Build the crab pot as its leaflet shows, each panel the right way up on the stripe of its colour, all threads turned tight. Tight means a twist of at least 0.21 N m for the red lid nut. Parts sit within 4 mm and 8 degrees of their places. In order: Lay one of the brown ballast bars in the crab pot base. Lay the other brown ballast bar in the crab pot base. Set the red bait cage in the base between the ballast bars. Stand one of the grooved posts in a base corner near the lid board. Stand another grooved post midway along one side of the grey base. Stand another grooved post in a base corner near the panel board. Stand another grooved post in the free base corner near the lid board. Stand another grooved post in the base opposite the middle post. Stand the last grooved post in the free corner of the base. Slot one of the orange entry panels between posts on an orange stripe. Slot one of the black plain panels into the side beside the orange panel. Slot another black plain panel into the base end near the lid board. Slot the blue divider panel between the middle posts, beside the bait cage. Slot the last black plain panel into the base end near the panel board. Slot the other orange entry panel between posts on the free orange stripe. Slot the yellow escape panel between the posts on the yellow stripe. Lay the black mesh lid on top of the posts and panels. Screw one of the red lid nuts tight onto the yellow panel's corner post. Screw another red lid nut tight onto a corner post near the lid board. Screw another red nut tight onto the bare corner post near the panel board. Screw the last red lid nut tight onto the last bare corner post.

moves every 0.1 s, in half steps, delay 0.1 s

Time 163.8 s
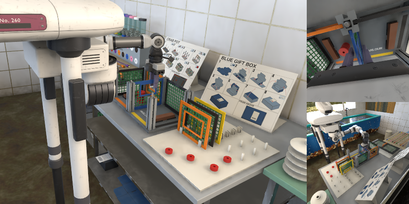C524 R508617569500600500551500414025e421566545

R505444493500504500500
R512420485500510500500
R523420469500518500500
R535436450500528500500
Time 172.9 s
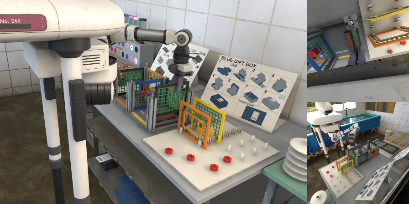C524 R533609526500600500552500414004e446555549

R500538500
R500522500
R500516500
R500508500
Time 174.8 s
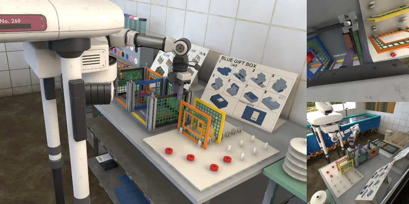C524 R534610525500600500549500413026e447553549

R523442455500552500500
R530466442500564502500e557504506
R533488436500572502500
R537504434500576500503
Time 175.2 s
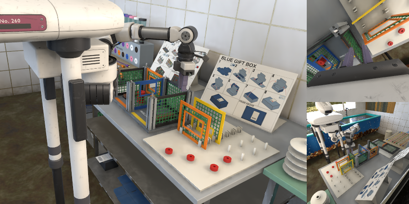C524 R539599516500600500512500401026e458553549

R535514434500576500500
R535516432500574500500
R535518434498574500500
R535516436498574500500
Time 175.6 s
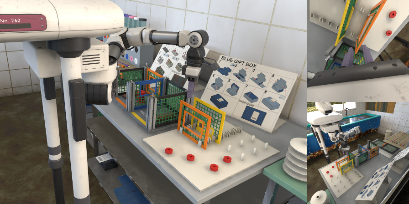C524 R546602501500600500458500409029e473557549

R534516440500570498500
R527512447500558498500
R520510462500542500500
R512506479500526500500
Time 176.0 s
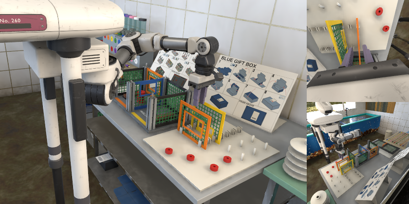C524 R553605489500600500420500440029e485560547

R505502489498512500500
R500500498
hold
hold
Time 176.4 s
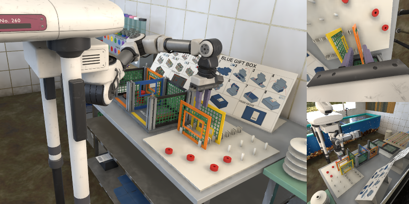C524 R554605488500600499417499445029e486561547

R500518500
R498536500502498500500
R498548500
R500548500
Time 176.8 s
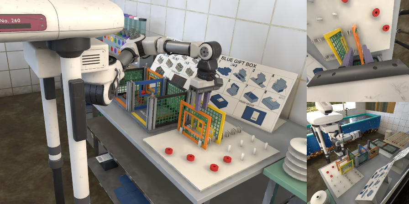C524 R553610488500600500417500444029e486564547

R500546500
R500538500
R500522500
hold
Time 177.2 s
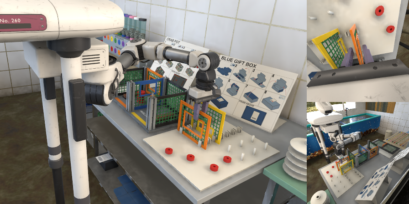C524 R553619488500600500417500444029e486567548

hold
R500500502500500500471
hold
R500500500
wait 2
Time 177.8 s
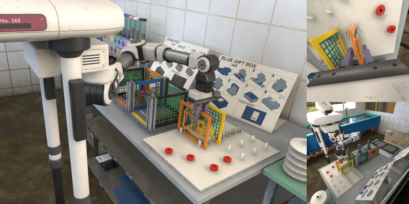C524 R553619488500600500417500444014e486567548

hold
hold
hold
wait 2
R500480500
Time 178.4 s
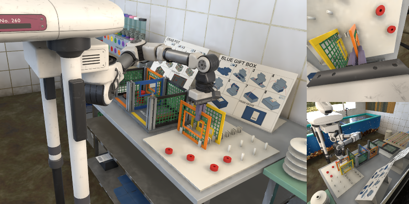C524 R553619488500600500417500444004e486567548

R500458500
R500430500
R500412500
R498400502
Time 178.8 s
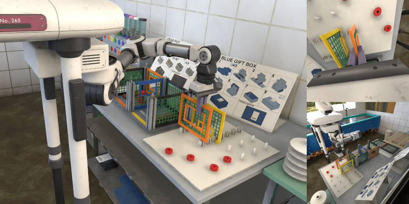C524 R553606488500600500417500444004e486561547

R496396504
R489396511e491462491
R478400520e479466494
R463410534
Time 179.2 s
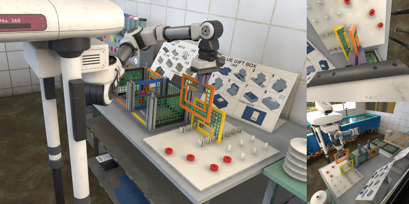C524 R551585490500600500417500444004e483552545

R451422545500502500500
R440442559e414468507
R431460566e402476508
R425478570e392486505
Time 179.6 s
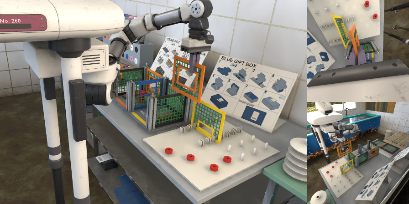C524 R537571503501600500417500445004e467547546

R423492573e392496501
R423498573500502502500e387494494
R421500573e392500489
R421500573e393500481
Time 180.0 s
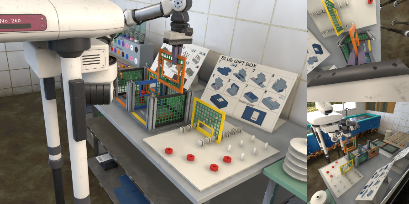C524 R523570517500600500416500446004e444546546

R423502573e399504477
R423502573500502500500e404500470
R423500575e410502467
R421500575e415498461
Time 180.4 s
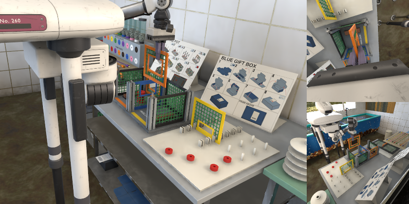C524 R507571533500600499416500446004e423547540

R421502573e425500460
R423500573e433496457
R423500573502502502500e441496458
R423500573e450502465
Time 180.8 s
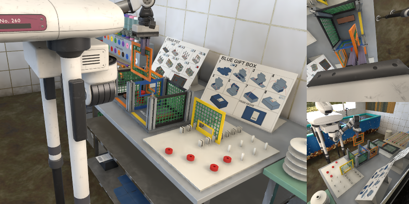C524 R490571548500600500415500447004e408547531

R423502571e456494462
R425502570500500500500e462498468
R432500564e472508479
R449500550e483510490
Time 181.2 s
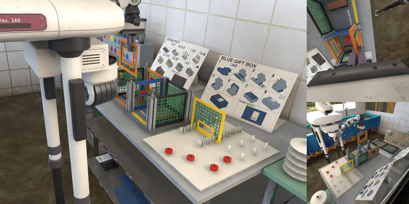C524 R474571564500600500415500447004e400547525

R465500534e489496487
R482500518e495490488
hold
hold
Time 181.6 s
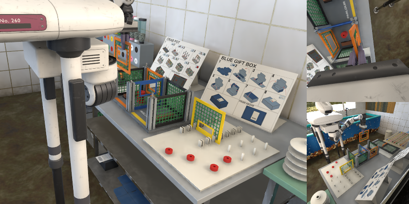C524 R470571568500600500415500447004e399547523

R502500498500502500500
hold
R500500500
R500502500
R502512500
